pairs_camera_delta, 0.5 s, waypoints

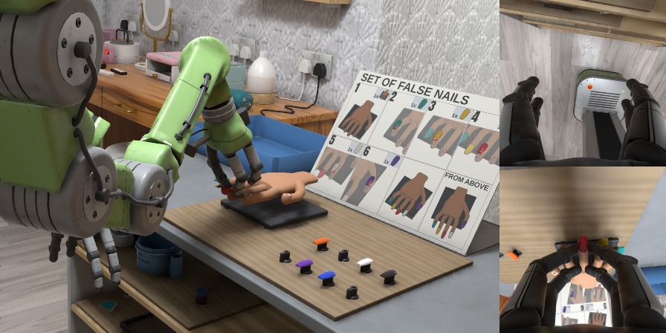R -18 29 1256, 23 79 57, -62 -33 71, 13, tips 18 -13 147, 18 16 148, -18 11 145, -18 -10 145. L -306 184 1245, -7 96 29, 72 25 -65, 126, tips 18 74 147, 18 -74 147, -18 -74 147, -18 74 147. Base. Camera 1246, 7 -95 -29

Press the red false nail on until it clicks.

R: position x=+2 y=-5 z=-2 rotation rx=+2.9 ry=-0.4 rz=+1.9 grip=+7 thumb thumb_x=+0 thumb_y=-4 thumb_z=-1 index index_x=+0 index_y=+2 index_z=-2 middle middle_x=+0 middle_y=+5 middle_z=+1 ring ring_x=+0 ring_y=-6 ring_z=+1 | L: position x=+0 y=+0 z=+0 thumb thumb_x=+0 thumb_y=+0 thumb_z=+0 ring ring_x=+0 ring_y=+0 ring_z=+0 | base forward=+0 left=+0 turn_left=+0.0
